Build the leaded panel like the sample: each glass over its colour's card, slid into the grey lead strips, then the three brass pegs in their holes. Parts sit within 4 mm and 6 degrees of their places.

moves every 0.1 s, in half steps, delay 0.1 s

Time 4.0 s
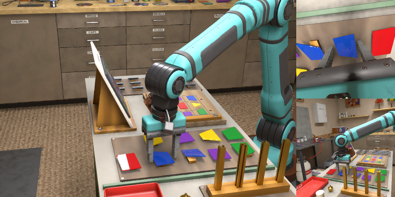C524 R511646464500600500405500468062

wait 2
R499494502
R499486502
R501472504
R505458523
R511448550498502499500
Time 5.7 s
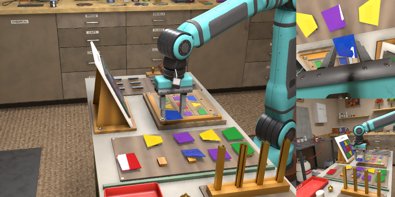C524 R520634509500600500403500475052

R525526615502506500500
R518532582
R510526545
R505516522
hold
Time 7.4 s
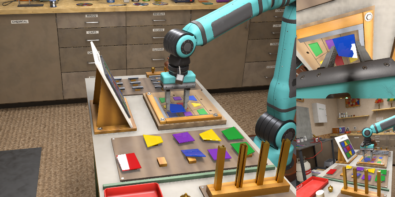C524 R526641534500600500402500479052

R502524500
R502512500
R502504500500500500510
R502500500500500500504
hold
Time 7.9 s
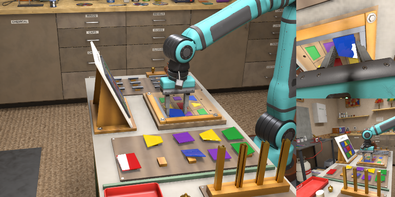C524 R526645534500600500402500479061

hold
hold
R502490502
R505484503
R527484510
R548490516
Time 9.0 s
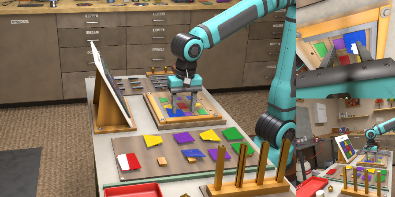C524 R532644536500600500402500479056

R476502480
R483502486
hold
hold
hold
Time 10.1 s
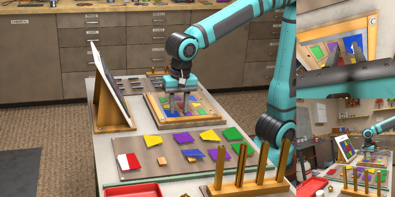C524 R527642533500600500403500478027

R446464591500432500500
R434474608500422500500
R430480617500416500500
R427486620500416500500
R428490622500416503500
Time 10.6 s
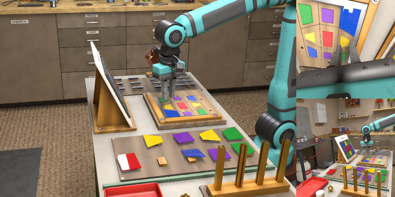C524 R517636549501600500421500439021

R427494622500416503500
R429496622501416502500
R428502622501414502500
R427508620501416502500
R430514616501418502500
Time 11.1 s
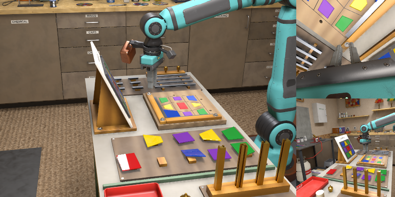C524 R503635572501600500466500406021

R438520606500426502500
R451524584502438502500
R467528558502452502500
R482520533502470500500
hold
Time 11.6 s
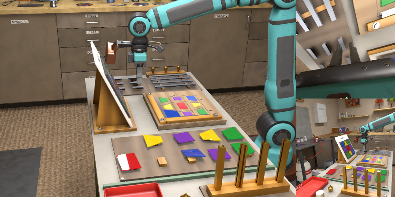C524 R491639592500600500514500401021

hold
R502500500
hold
hold
hold
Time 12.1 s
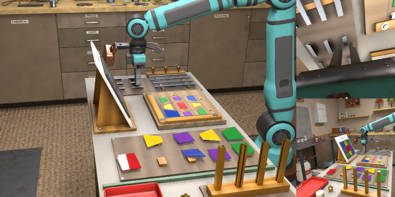C524 R490641594501600500520500402021

hold
R502496498
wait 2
R502510498
R502524498500500502500
R502528498
R502524498
hold
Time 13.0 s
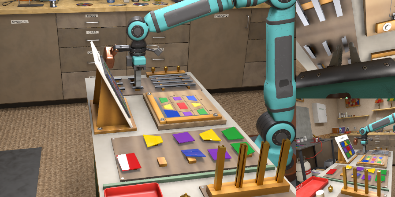C524 R490644593500600500520500402021

R502504498500500500488
hold
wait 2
R502496500500500500497
R502486500
R507474497
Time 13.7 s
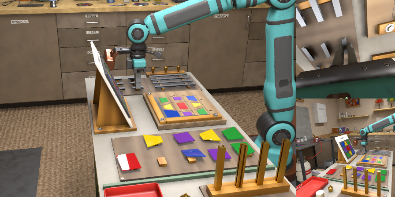C524 R490645593500600500520500402011

R525460487500504500500
R549454469500510500500
R572452435500518500500
R584456400500524502500
R588466373500528500500
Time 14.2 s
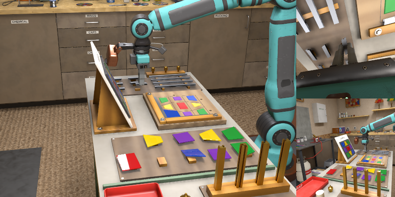C524 R495639590500600500516500401011

R587476358500528500500
R582486351500528500500
R576494346500528500500
R570504351498528500500
R562514360498526500500
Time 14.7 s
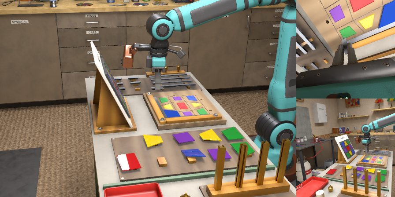C524 R511635563500600501498501400011

R549526389498522498500
R534532420498516498500
R520526455
R511516478
R505504493498502500500
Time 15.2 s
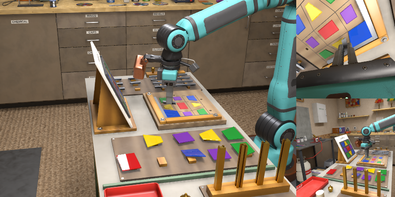C524 R520639542500600500484500401011

hold
hold
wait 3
R500500502
hold
hold
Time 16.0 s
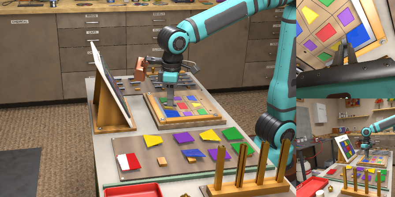C524 R521640542500600500483500401011

R500510502
R500522502
R496526503
R492522503
R492512503
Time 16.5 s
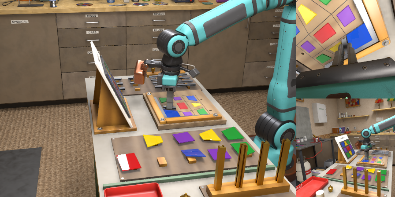C524 R520643542500600500483500401011

R496504501502500500504
hold
hold
R500500500
hold
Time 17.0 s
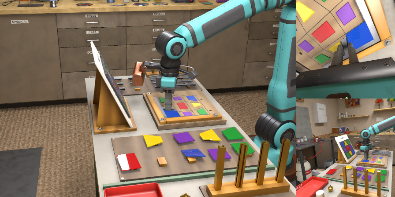C524 R519644542500600501483501401015

R501500494
R502500487
R501500482
R501500482
hold
hold
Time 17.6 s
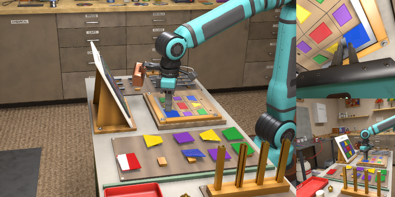C524 R519644540500600501483501402015

hold
R502498500498500500504
R502496502
R502486502
R506472499500502502540
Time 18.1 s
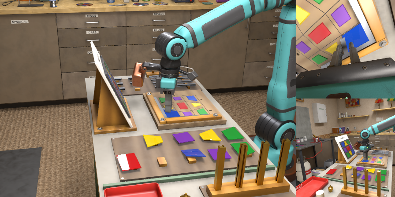C524 R519644539500600500483500402020

R514458485500516502540
R527452467500532500522
R547454436500554500500
R565462410500570500500
R578474389500580500500
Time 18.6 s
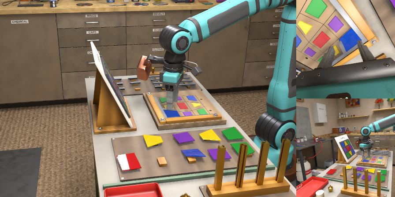C524 R523637534500600500465500406063

R586484380500586500500
R587494379499586498500
R585504380499586498500
R581514385499582499500
R575522393498578499500
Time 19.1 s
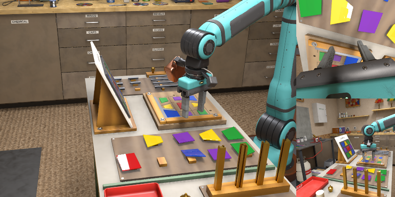C524 R539635511500600501420500440063

R560530417498564499500
R544532442498550499500
R525526469498530499500
hold
hold
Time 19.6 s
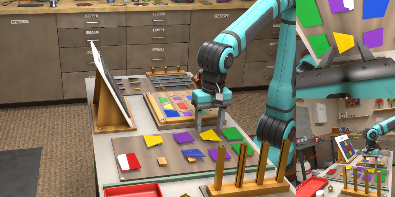C524 R549641497500600500404500473063

hold
R500498500500500500500
hold
hold
R501498502
hold
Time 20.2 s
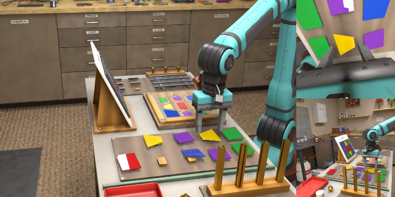C524 R549641497500600500403500474063

hold
R501498504
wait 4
R501512502
R501526502
R501530502
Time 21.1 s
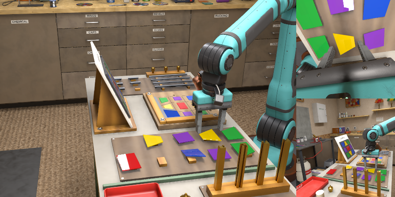C524 R549641497500600500403500474063

R501524502
R501512502
R501506502500500500485
hold
hold
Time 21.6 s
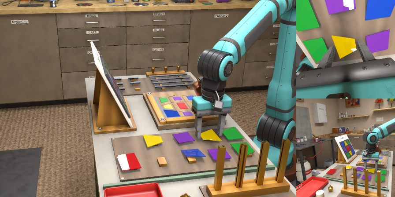C524 R549646497500600500403500474063

hold
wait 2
R501494502
R501486502
R499472504
R491458520
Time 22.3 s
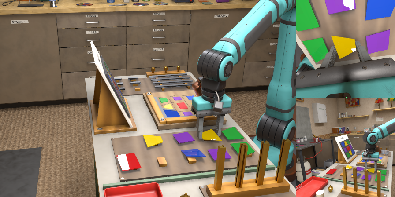C524 R549646497500600500403500474052

R479448542500502500500
R461446579
R446452610500504500500
R434464634500504500500
R430474645
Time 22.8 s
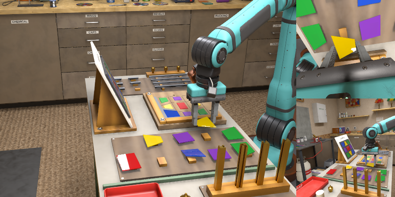C524 R544638506501600500403501475052

R425486648500504502500
R426496647501506502500
R430506641
R436518631
R450528603502504500500
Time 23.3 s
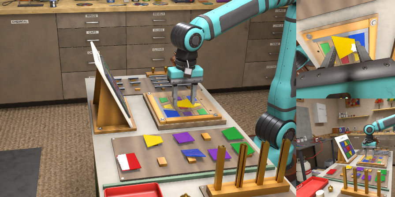C524 R530635534501600499402500478052

R465536574
R480528543
hold
hold
hold
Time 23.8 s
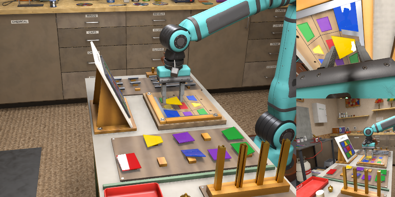C524 R523640548501600500402501480052

R502500500
hold
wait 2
R500498498
hold
hold
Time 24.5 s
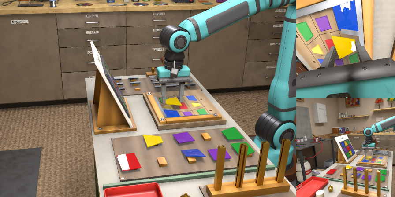C524 R523641548500600500402500480052

R500512498
R500524500
R500528500
R502522500
R502512500
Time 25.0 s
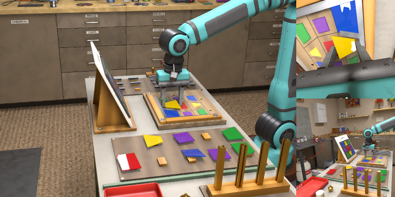C524 R522644548501600500402501480052

R502504500500498502510
R502500500500498500504
hold
R498500500500500500500
R500498500
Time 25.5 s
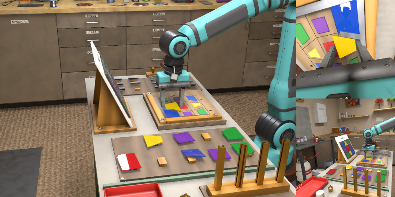C524 R522645548501600500402501479056

R502492500
R506484501
R529484506
R551490511
R551502511
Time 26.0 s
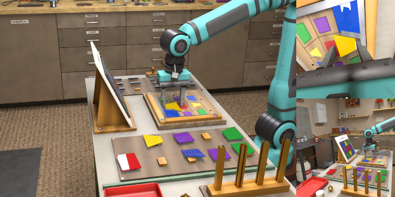C524 R524644548500600500402500479056

R533510507
R502510498
R481506492
R474502488
R472502488
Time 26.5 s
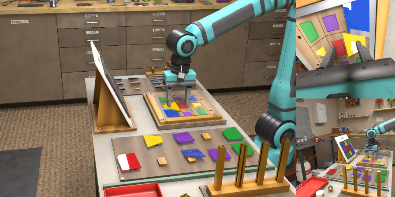C524 R528645549500600500402500479056

R481502492
hold
hold
hold
R500490500
R497476504500498500466
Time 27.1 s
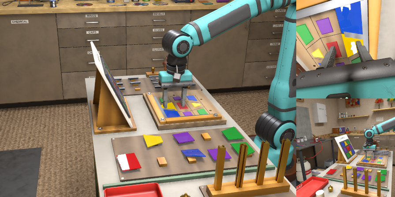C524 R525645548500600500402500479056

R490462520500484500500
R476454546500468500500
R459456581500446500500
R441464610500432500500
R431472630500422500500
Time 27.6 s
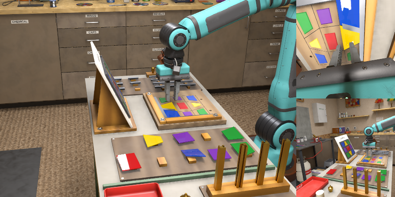C524 R521639553500600500406500467022

R426480640500418500500
R426486642502416501500
R424490644502414501500
R424494644501414501500
R424498644501414502500
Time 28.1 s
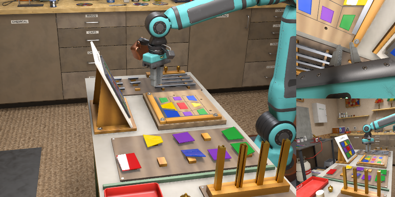C524 R507635578501600500437500423022

R424504645501416502500
R425508643501416502500
R427514638501420502500
R432518626500424502500
R447524601502436502500
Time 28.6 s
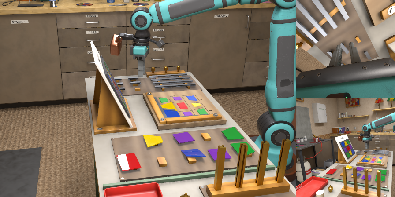C524 R492636606500600499488499401022

R463528573502452502500
R481520541502470500500
R491512519
hold
hold
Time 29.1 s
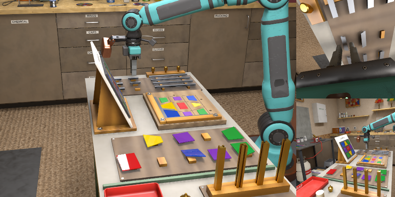C524 R485641620500600500520500402022

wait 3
R504496499
hold
hold
R502508498
R502522498
R502526498
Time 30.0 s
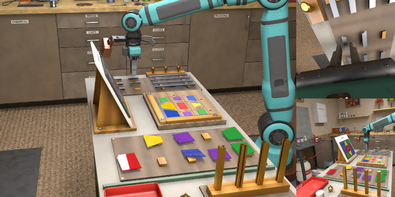C524 R485641620500600500521500402022

R502522498500500502500
R502512498
R502504498500500502487
hold
hold
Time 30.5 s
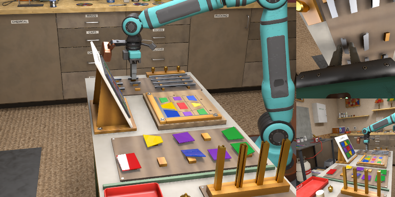C524 R485645620500600500521500402012

hold
R502496500500500500497
R502486500
R505474497
R515460479500496500500
R526452452500490500500
R544452415500484500500
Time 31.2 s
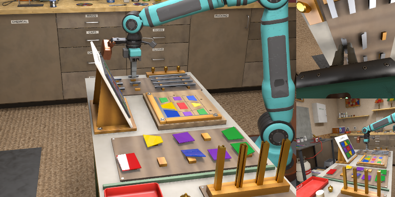C524 R485642619500600500521500402011

R559458386500480500500
R571468365500478500500
R578476356500476500500
R578484352500476500500
R579490352500476500500
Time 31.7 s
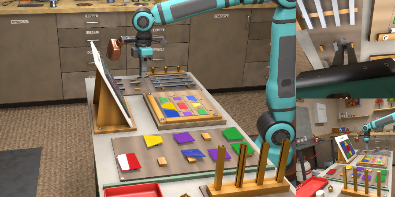C524 R497635596500600500535501406011

R579496352498476499500
R578502353498476499500
R575510358498478499500
R569516369498480499500
R556524394497484501500
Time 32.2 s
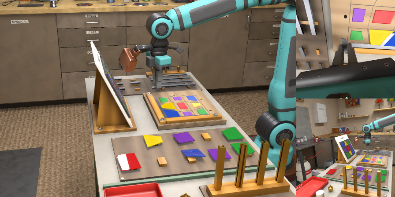C524 R511635568500600501549501413011

R541530425497486501500
R524524456
hold
hold
hold
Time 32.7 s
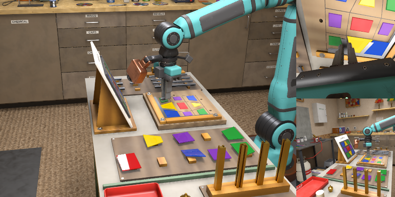C524 R518640556500600500555500417011

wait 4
R500498500
hold
hold
R502512501
R501522503
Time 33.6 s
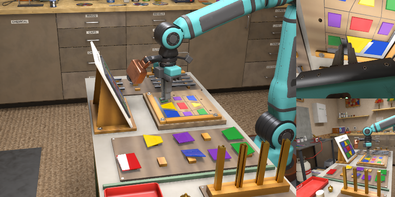C524 R517640556500600500555500417011

R497528501501500498500
R495524497
hold
R498506496500500500504
hold
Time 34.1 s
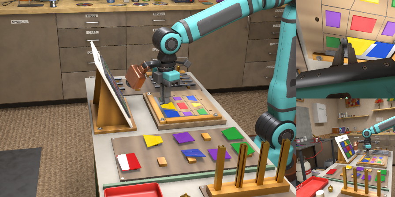C524 R516644555500600500555500417011

hold
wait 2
R502500494
R502500487
R502500482
R502500482
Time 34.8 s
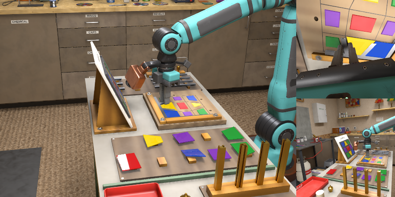C524 R516644555500600500555500417015

hold
hold
hold
hold
R500498500500500500504
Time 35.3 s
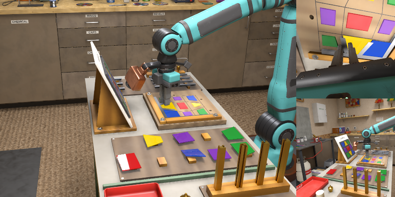C524 R516644553500600500555500417015

R499494502
R499484502
R503472499499498502540
R518460481499488502540
R537454455499476502522
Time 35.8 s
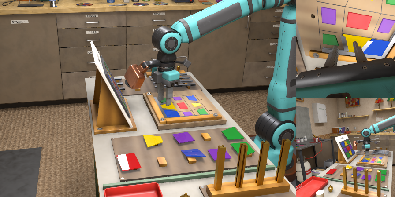C524 R516642553500600500556500417051

R564458417500460500500
R584466388500448500500
R600476368500438500500
R609482361500436500500
R610488359500434500500
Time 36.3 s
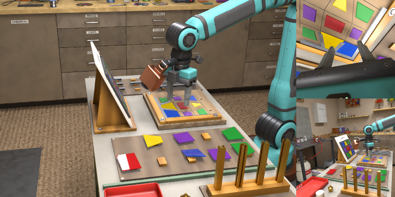C524 R527636538499600500575501433062

R611492358499434498500
R610498357499434498500
R610502356499434498500
R609506357499436498500
R609510358498436499500
